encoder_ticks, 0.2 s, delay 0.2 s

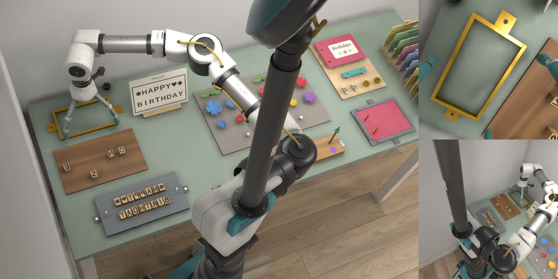R joints 100 4 -102 57 -80 83 66, 630 96 51, 0 0 -100, -97 25 0, 175, tips 0 -97 200, 84 48 200, -83 48 200. Torso joints 288. Base. Camera -262 499 1572, 34 -39 -86, -61 -79 11
3185,2097,888,2692,1142,2995,2794,175,0,-97,200,84,48,200,-83,48,200,288,0,0,2048

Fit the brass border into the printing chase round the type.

3181,2092,887,2672,1139,2991,2781,175,0,-97,200,84,48,200,-83,48,200,288,0,0,2048
